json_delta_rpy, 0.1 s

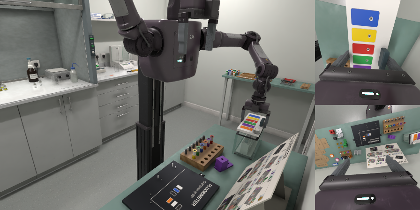R 390 -266 587, 0 0 -100, 0 100 0, 110. L 400 300 161, 1 0 -100, 99 17 1, 104. Base. Camera 721 -722 639, -67 63 -38, 68 73 2

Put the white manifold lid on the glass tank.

{"right": {"position": {"x": 0.6, "y": 0.1, "z": -0.2}}, "left": {"position": {"x": 0.2, "y": -0.1, "z": -1.0}, "grip": 0.86}}
